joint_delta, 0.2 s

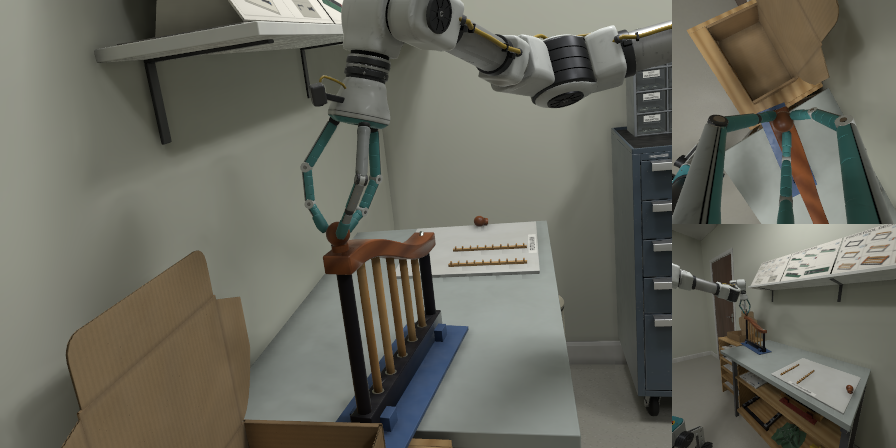R joints 77 31 -58 73 62 -92 122, 788 -258 337, 34 4 -94, 3 -100 -3, 26, tips 0 -20 199, 17 7 199, -15 14 198. Torso joints 461. Base. Camera 948 562 560, -18 -95 -25, -96 22 -14

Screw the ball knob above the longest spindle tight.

R478488539500470484777502t500498500i502502500m498497500 T499 B500500500
